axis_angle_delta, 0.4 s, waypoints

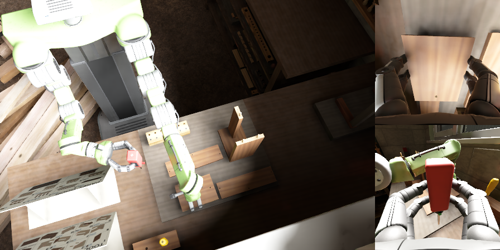R 524 57 1085, 45 88 -17, 89 -46 0, 35, tips 18 -23 145, 18 28 147, -18 28 146, -18 -23 145. L 693 242 877, 0 0 -100, -100 -3 0, 113, tips 18 65 147, 18 -64 147, -18 -64 147, -18 64 147. Base. Camera 901 188 2208, -37 10 -92, 30 95 -2

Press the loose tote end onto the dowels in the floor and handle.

right position: 0.0 0.0 0.5; gripper: 2.0; thumb: 0.0 3.8 -2.1; index: -0.2 -5.4 -3.2; middle: -0.2 -5.4 -3.2; ring: -0.1 4.9 -3.5
left position: 0.1 0.0 0.6; rotation: 1.00 0.02 -0.05 0.1; gripper: 9.8; thumb: 0.0 -4.7 -0.2; index: 0.0 6.9 -1.1; middle: 0.0 7.0 -1.1; ring: 0.0 -7.1 -1.3
base: 0.0 0.0 0.0
